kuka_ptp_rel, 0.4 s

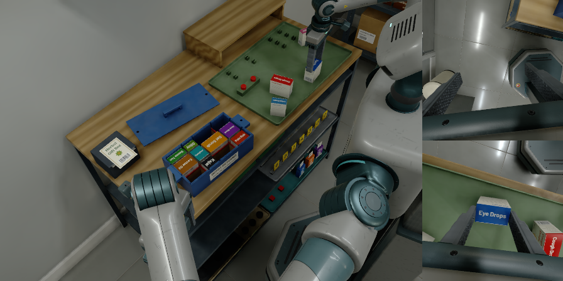R joints 99 94 -104 132 -94 86 -134, 356 -488 76, -1 0 -100, 14 99 0, 66. L joints 118 82 -91 126 -70 109 -128, 391 448 272, 0 0 -100, 9 -100 0, 128. Torso joints 652. Base. Camera 116 669 1087, 34 -51 -79, -88 -47 -8

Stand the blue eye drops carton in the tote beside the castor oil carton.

R: PTP_REL {A1 2.91, A2 0.03, A3 4.89, A4 0.13, A5 5.06, A6 5.93, A7 0.01}
R: GRIP(63.6)
